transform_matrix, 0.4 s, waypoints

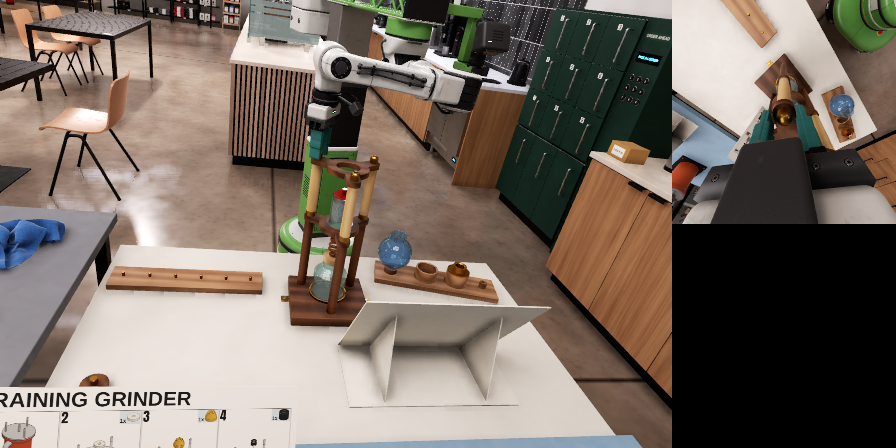R 618 -369 440, 1 0 -100, -70 71 0, 34. Base. Camera 1621 -809 818, -79 41 -47, 39 91 15
matrix: -0.711 -0.703 0.006 0.618 -0.703 0.711 0.001 -0.369 -0.005 -0.004 -1.000 0.440; gripper: 0.034
base: 0.000 0.000 0.000

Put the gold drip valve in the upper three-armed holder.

matrix: -0.712 -0.702 0.007 0.620 -0.702 0.712 0.001 -0.369 -0.006 -0.004 -1.000 0.456; gripper: 0.038
